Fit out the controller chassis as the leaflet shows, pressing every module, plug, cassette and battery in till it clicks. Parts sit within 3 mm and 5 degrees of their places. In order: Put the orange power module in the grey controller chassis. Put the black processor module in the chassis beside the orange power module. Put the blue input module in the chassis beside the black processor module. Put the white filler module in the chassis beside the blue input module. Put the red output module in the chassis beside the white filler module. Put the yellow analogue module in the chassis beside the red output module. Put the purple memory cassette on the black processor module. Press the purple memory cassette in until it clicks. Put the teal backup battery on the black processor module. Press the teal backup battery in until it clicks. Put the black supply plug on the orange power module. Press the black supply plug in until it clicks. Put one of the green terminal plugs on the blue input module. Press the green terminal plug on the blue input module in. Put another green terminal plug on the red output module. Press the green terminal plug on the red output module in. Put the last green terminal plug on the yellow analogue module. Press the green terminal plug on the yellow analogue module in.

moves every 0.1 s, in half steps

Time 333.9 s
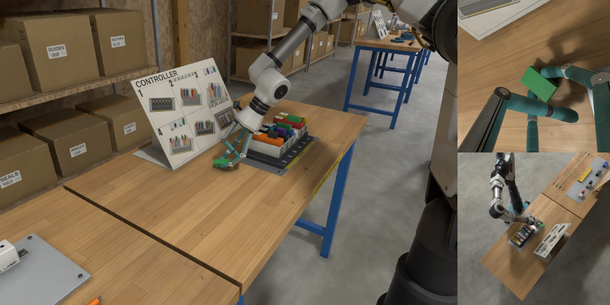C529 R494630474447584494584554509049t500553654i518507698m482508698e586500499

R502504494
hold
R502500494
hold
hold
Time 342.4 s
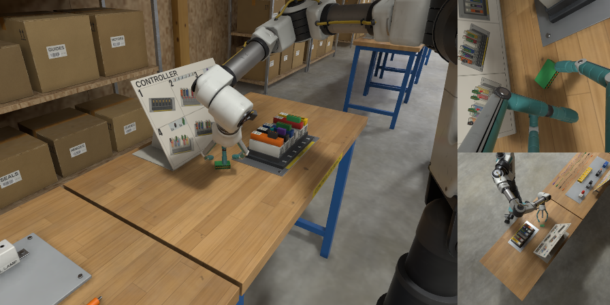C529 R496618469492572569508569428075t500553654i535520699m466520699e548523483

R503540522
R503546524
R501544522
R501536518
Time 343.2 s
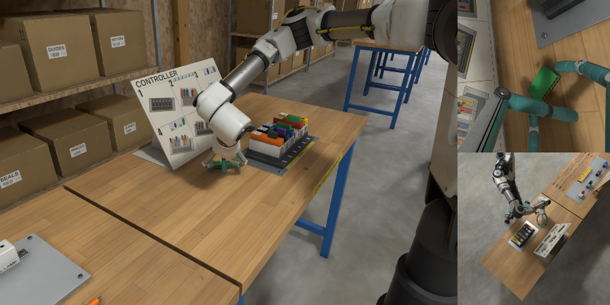C529 R496629475493572569508570429075t500553654i535520699m466520699e550529483

hold
R502498496i492496500m507496500
Ri490494499m509495499
Ri489494498m511494498
Ri489494498m511494498
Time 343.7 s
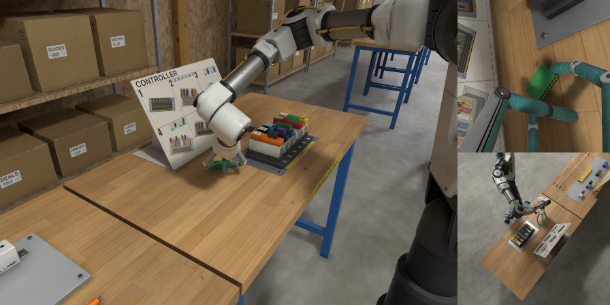C529 R496629475493572569508570429067t500553654i529515699m470515699e550529483

Ri489496498m511496498
hold
Ri489499498m510500498
hold
hold
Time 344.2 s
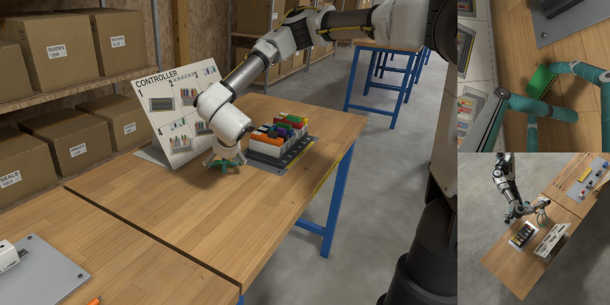C529 R496629475493572569508570429066t500553654i529514699m471514699e550529483

R504478498
R510456501
R526428505e531460526
R545410512e554450541
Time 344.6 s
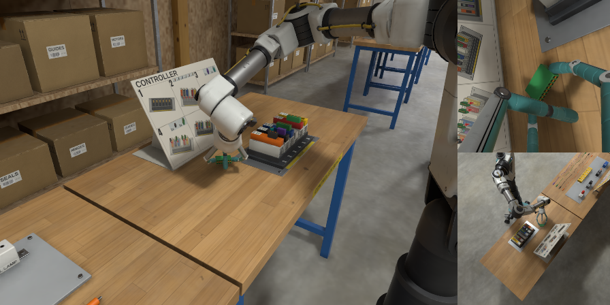C529 R497623476492572569508569428066t500553654i529514699m471515699e552526485

R569400524492502506500e597438561
R590396535479504513500
R602404547467508522500
R605414553457510526500
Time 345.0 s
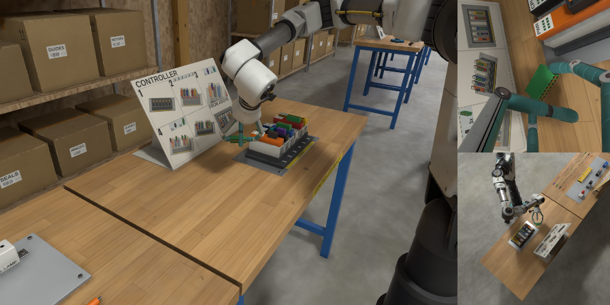C529 R510607481489578561502562422066t500553654i529514699m471515699e575515497

R601428557451512527500
R597440559447514527500
R593452561443516527500
R591460565441516525500
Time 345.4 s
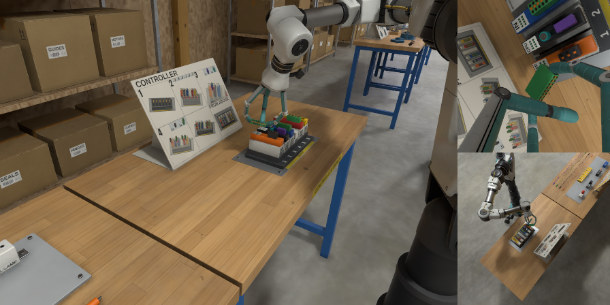C529 R527597490479591536488534407066t500553654i529514699m471515699e621515500

R587466569439518525500e704538430
R582474572439518521500
R578482574437518519500
R578492576435518515500
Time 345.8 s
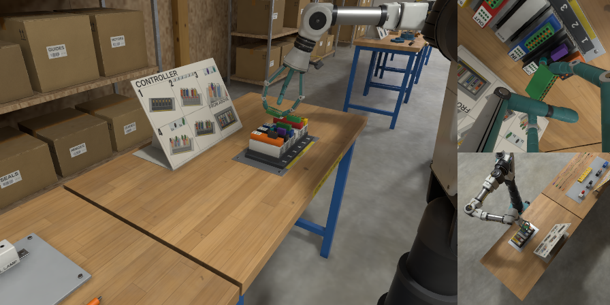C529 R541593500469595504475496403066t500553654i529514699m471515699e651521489

R576498580435518513500e546524470
R576504582433518509500e515522489
R574512584434516505500e486516507
R572522586436514503500e457510526
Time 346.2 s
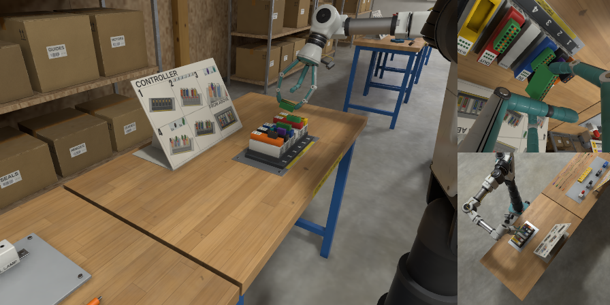C529 R554593512463588470466457416066t500553654i529514699m471515699e657524486

R568534588438512499500e428504538
R562544585444510497500e399492553
R552550575458508498500e393478551
R541554562474506497500e391476546
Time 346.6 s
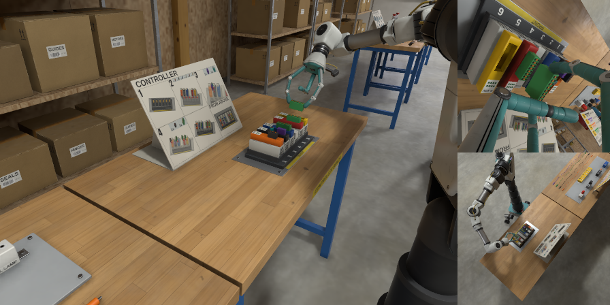C529 R565600525461573444462431438066t500553654i529514699m471515699e643523493

R526544539e414480536
R513534521
R506520504
hold
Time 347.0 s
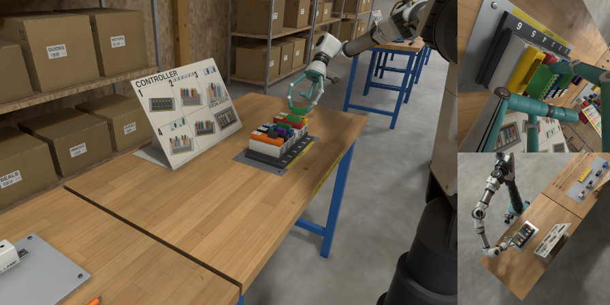C529 R568607531460570441460429442066t500553654i529514699m471515699e633521497

hold
hold
hold
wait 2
R501494488
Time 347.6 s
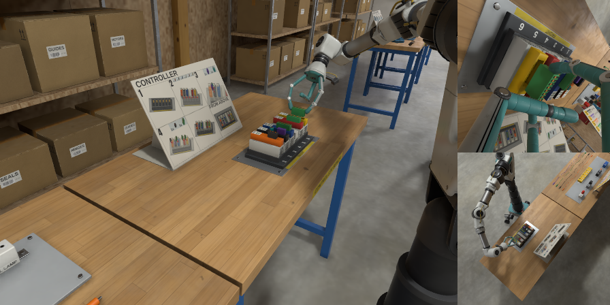C529 R568608531461571441460429442066t500553654i529514699m471515699e633521497

R501492488
hold
hold
hold
R502500492500502498500
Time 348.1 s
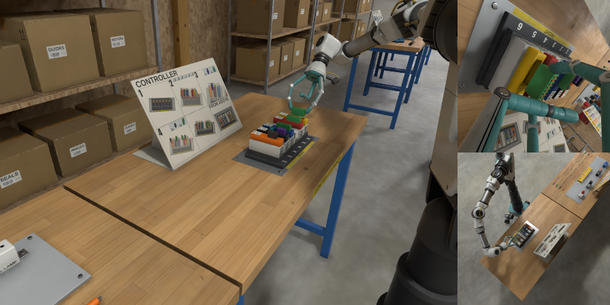C529 R568607531461571441460429442066t500553654i529514699m471515699e634521497

R503504490500504498500
R503506490
R502506492500502498500
R502506492e480492507
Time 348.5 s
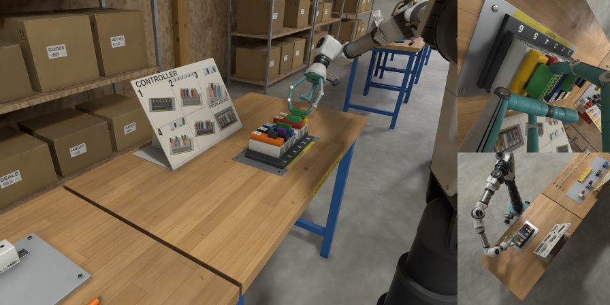C529 R568609530460571442458430442066t500553654i529514699m471515699e634521497

R502506494e478492505
R502506494e476492507
R502506494
hold
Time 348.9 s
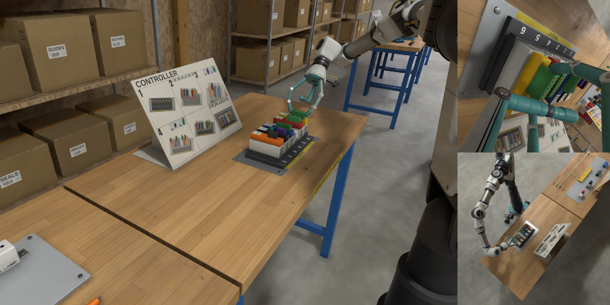C529 R568610531460571442458430443067t500553654i528515699m470516699e633520497

R502500496
hold
hold
hold
Ri508505500m493504500
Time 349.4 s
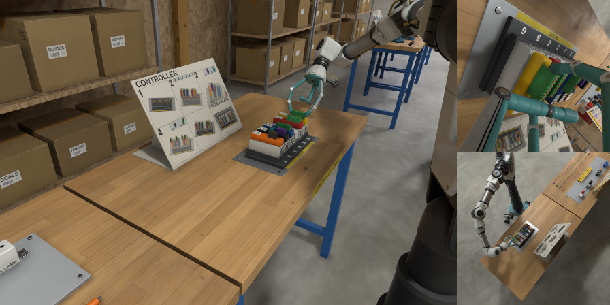C529 R568611531460571442458430442067t500553654i529515699m470517699e632520497

Ri509505500m491505500
Ri509505500m491505500
Ri506503500
Ri501501500m500500501
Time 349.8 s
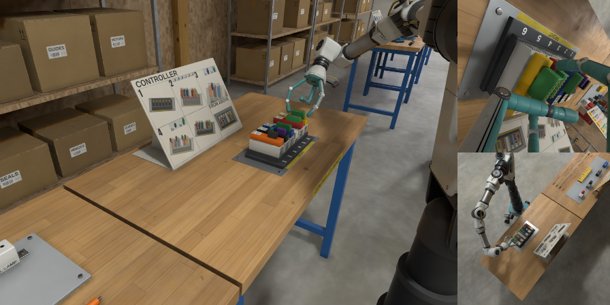C529 R568611531461571442458430442081t500553654i538521699m461522699e632520497

hold
Ri498500500
Rm501500500
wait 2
R500474492
R501454490504500498500e516486497
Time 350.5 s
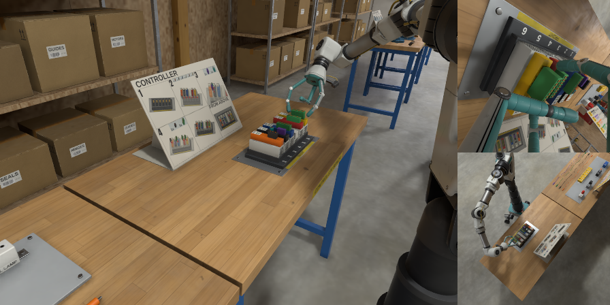C529 R568610531461571442458430442079t500553654i537521699m463521699e633519497

R497442486516500491500e543476488
R495444482529498481500e553474483
R491452482541498472500
R489462481548498468500
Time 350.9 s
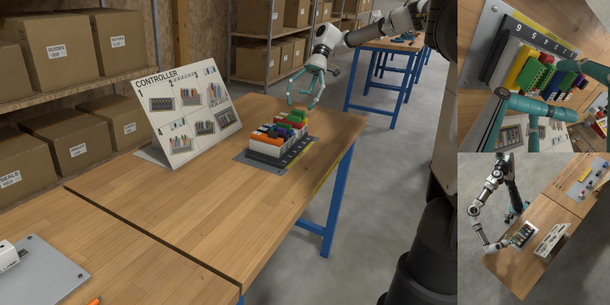C529 R568602529468582453453443433079t500553654i537521699m463521699e643515494

R489470483552498467500
R491476484552498467500
R489482485550498469500
R491488488546500470500
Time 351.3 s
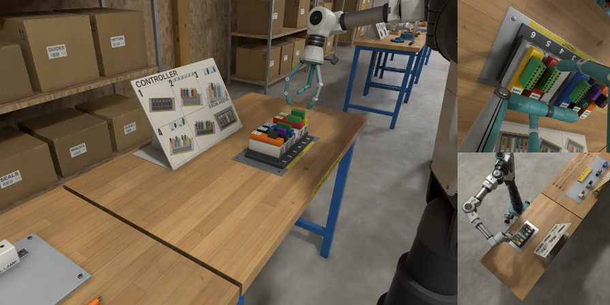C529 R567599529486597480445476420079t500553654i537521699m463521699e649510491

R491496488539500474500
R493502490529500479500e486500507
R494504492519498489500
R498502496
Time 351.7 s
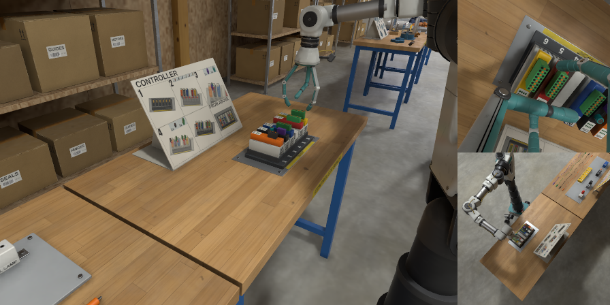C529 R567600529499600500444499417079t500553654i537521699m463521699e647509492

hold
hold
hold
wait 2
R500500500
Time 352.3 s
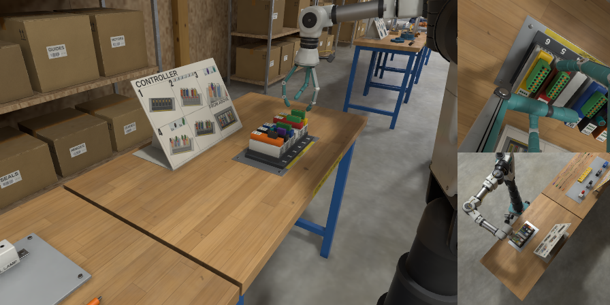C529 R567600529499600501444500417079t500553654i537521699m463521699e647509492

hold
hold
R502498498
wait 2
Ri493496501m507496501
